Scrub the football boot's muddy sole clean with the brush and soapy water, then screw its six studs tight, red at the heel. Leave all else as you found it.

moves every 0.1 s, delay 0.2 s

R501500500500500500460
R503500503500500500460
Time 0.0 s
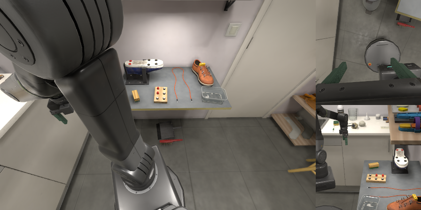C549 R414619329500600500593500537110e478511285

R506500508500500500460
R513500517
R521499527
R527499535500500500461
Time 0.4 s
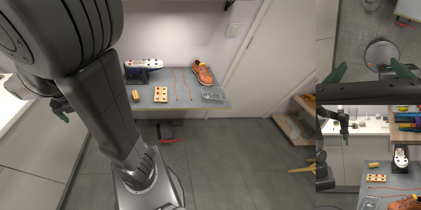C549 R416619333500600500593500537091e478511285

R529500539
R530500540
R530500541
R530500541
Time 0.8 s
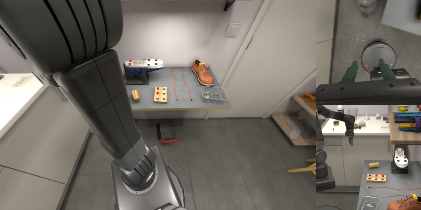C549 R428619348499600499593501537052e476511287

R530500541501501499500
R530501540
R530501541
R530503541
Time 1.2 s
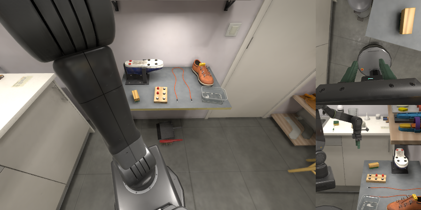C549 R441619366500600500593500536052e473512294

R530505540
R529509538
R526512535
R520512527
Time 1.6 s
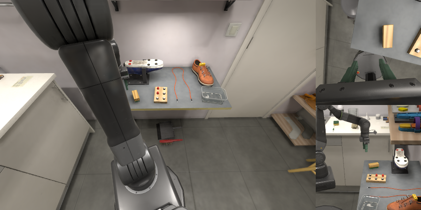C549 R454622383500600499593500536052e471514306

R513510517
R506506507
R502502502
hold
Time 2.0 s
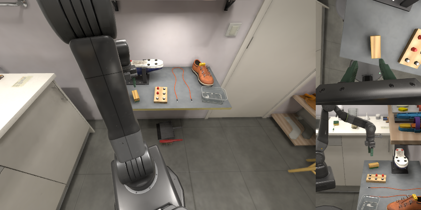C549 R460626391500600500593500536052e470516315

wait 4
R500499498
hold
hold
hold
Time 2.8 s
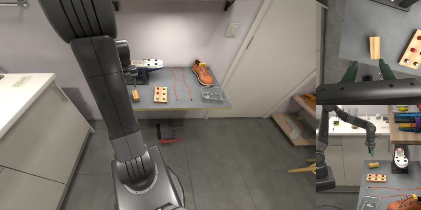C549 R460626391500600500593500536052e470516314

R502505501
R504513504500501501500
R507524508
R509532511500501500500
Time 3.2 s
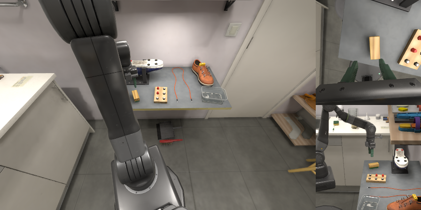C549 R460629392500600500594500535052e470517317

R509533511500502500500
R508529509
R505524504
R502520500
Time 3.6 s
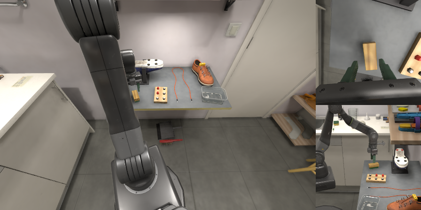C549 R464642397499600500594501533052e468522328

R501516499
R500512499
R500507499
R500502499
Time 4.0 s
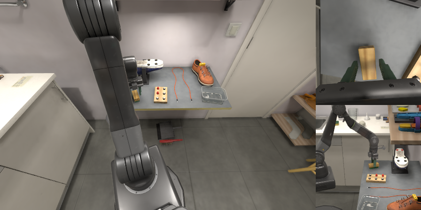C549 R465650397499600500594501533052e467524333

hold
R500499499500500500460
R500499499500500500460
R500499499500500500460
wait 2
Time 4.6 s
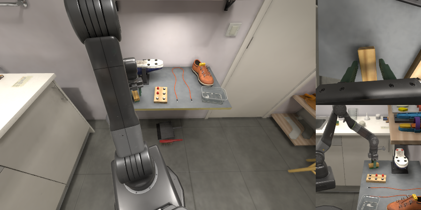C549 R464651397500600500594501533052e467525333

R500499499500500500464
hold
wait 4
R501492499
R501483499
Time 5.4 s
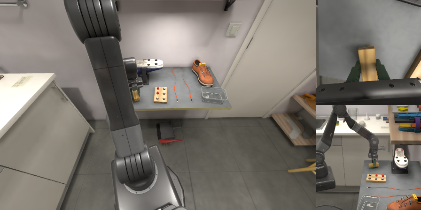C549 R464651397500600500594501533035e467525333

R504470499501496500500
R510461499500491500500
R523461499500487500500
R536467499500486499500
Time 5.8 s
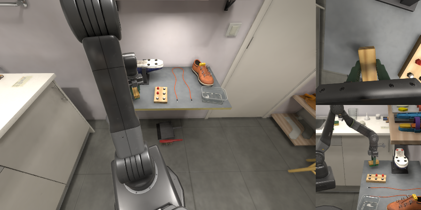C549 R467639397499600500592500539035e470521326

R546477499500486499500
R551486499500486500500
R553494499500488500500
R554497498500489499500
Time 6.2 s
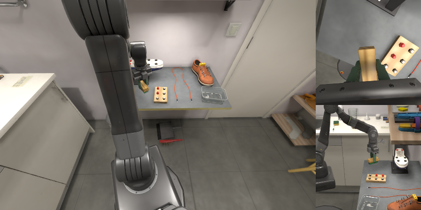C549 R485629397499600500582500558035e477518321

R554499498500489499500
R554501499500489499500
R554502499500489499500
R553501499500489500500
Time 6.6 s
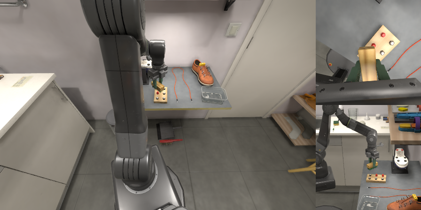C549 R508628396500600500571500570035e485518323

R553500498500489500500
R553500498500489499500
R553500499500489499500
R553501499500489499500
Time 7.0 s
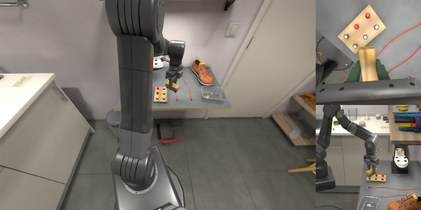C549 R531629396499600500558501581035e494521327

R553501498500489499500
R553500498501489500500
R553500498500489500500
R553500498500489499500
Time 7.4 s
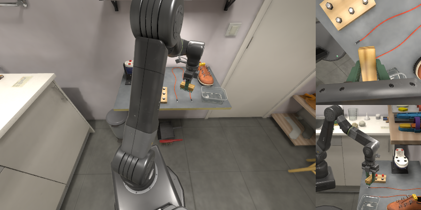C549 R554629396499600500544500590035e505526332

R552501499500489499500
R552500499501489499500
R550500499500489500500
R546500498500491500500
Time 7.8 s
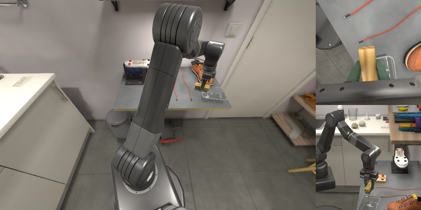C549 R577630396500600500529500596035e518532336

R534501499500493499500
R521500499501496499500
R509499499
R502498499500499500500
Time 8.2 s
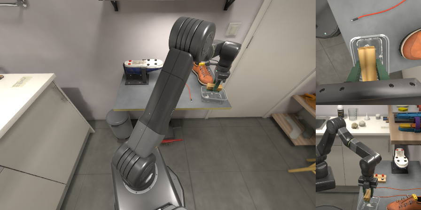C549 R592631396500600500518500598035e526539339

hold
hold
hold
hold
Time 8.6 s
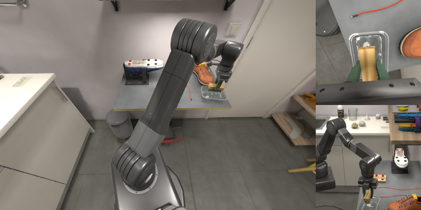C549 R593630396500600500517500599035e527539339

hold
R498499499
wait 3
R501505500500501500500
R502512501
R503520502500501500500
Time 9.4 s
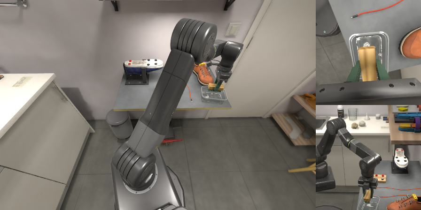C549 R593631396500600500517500598035e527539340

R502525501
R501528500
R500527499
R499522499
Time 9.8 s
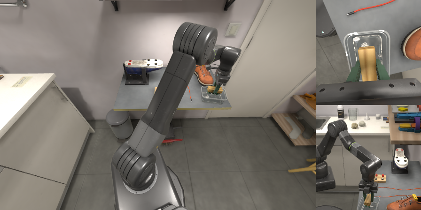C549 R594640397500600499519501598035e530544343

R498516499
R495507500
R494501501
R498499500
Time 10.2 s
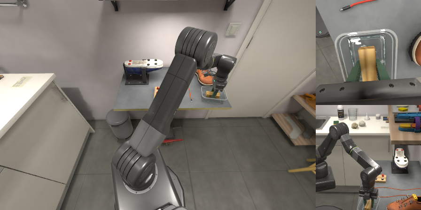C549 R594649396500600499519501598035e531546345

R504499498
R508499497
R508499498
R501499499
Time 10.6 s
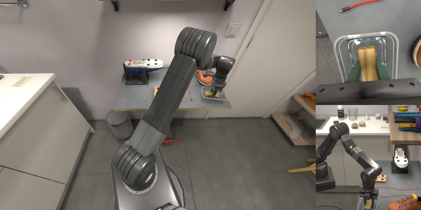C549 R594649396500600500519500598035e532546345

R495499500
R494499500
hold
hold
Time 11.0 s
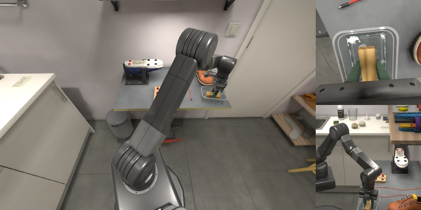C549 R594649397500600500519500598035e531546345

hold
R499491499
R499483499
R499473499
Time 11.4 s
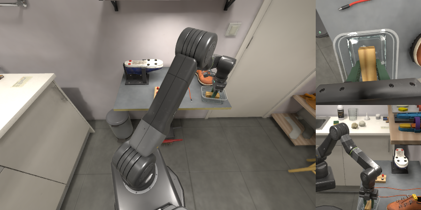C549 R594649396500600500519501598035e531546344

R499466499500501500500
R500462499500502500500
R499459500500504500500
R496455501500509500500
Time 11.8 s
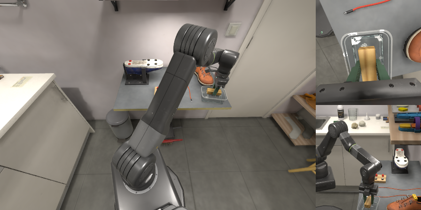C549 R594637396500600500520500598035e528541341

R491450503500514500500
R482452507500517500500
R472459512500518500500
R461471517500517500500
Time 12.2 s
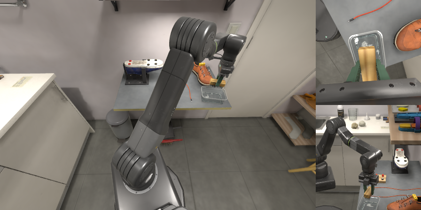C549 R592617398500600500535500594035e523536338

R454482520500516500500
R451491521500515500500
R451497522500514500500
R451499522500514501500
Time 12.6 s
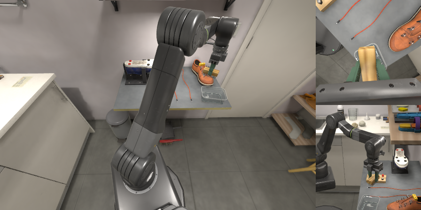C549 R575607406500600500557500582035e513531337

R450500522500514501500
R450499522501514500500
R450499522501513500500
R450499521500513500500
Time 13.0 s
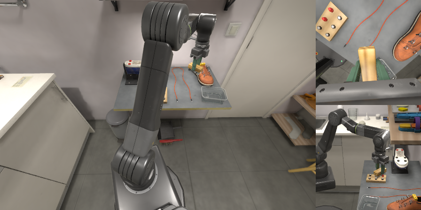C549 R554607415500600499573500568035e503529339

R450499521500514500500
R450499521500514501500
R450499521500514501500
R451499522500514500500
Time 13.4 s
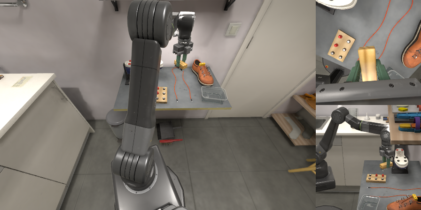C549 R532607425501600500585500552035e494530343

R450499522501513500500
R450499521501513500500
R451498521500514500500
R451499522500514501500
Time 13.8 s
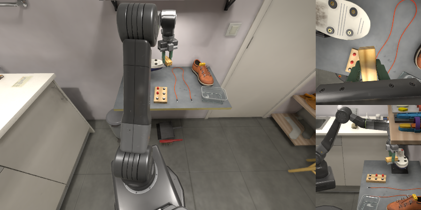C549 R511607435500600500594500534035e486533347

R451500522501513501500
R452499520501513500500
R456498518500512500500
R468499513500509500500
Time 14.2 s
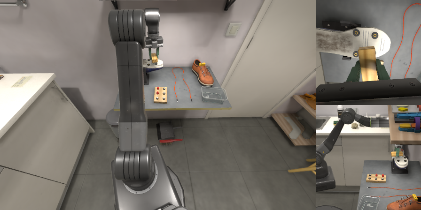C549 R490607445500600500599500514035e477538354

R480499508500505501500
R491498503501502501500
hold
hold
